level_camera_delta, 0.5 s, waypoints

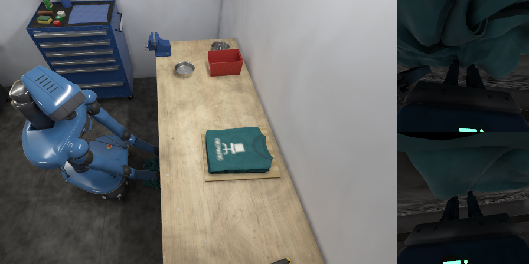R -148 1968 875, 70 68 22, -30 0 96, 23. L -205 1966 1020, 60 78 -19, 29 0 96, 22. Base. Camera 1991, 2 81 58, 100 -3 0

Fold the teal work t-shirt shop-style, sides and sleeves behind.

R500500501500500500484 L500500498500500500485 B500500500
